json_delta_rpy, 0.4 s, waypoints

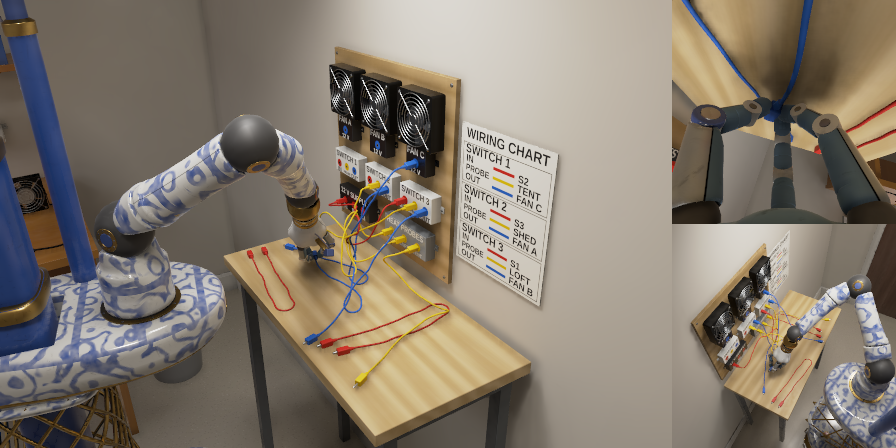R 462 185 34, 13 44 -89, -98 20 -5, 5, tips 0 -22 145, 2 0 145, -7 2 148. Base. Camera 179 -1123 771, 23 87 -44, 96 -28 -4

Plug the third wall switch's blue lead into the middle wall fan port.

{"arm": {"position": {"x": -33.5, "y": -2.6, "z": 10.7}, "rotation": {"roll": -0.3, "pitch": 0.4, "yaw": -9.7}, "grip": 0.28, "thumb": {"thumb_x": 0.0, "thumb_y": 27.6, "thumb_z": -15.1}, "index": {"index_x": -34.1, "index_y": -18.5, "index_z": -35.5}, "middle": {"middle_x": 39.1, "middle_y": -20.5, "middle_z": -39.6}}, "base": {"forward": 0.2, "left": 0.0, "turn_left": 0.0}}
